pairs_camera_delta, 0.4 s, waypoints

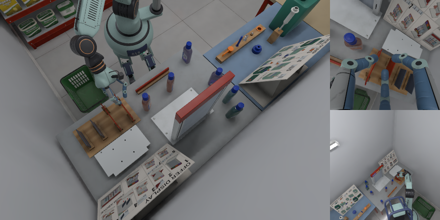R -199 -51 817, 36 70 62, -77 60 -23, 34, tips 0 -25 147, 22 12 146, -22 13 147. Base. Camera 975, 1 -35 -94

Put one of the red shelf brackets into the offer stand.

position x=-1 y=+26 z=+72 grip=-2 thumb thumb_x=+0 thumb_y=+1 thumb_z=+0 index index_x=+0 index_y=+0 index_z=+0 middle middle_x=+1 middle_y=-1 middle_z=+0 | base forward=+0 left=+0 turn_left=+0.0
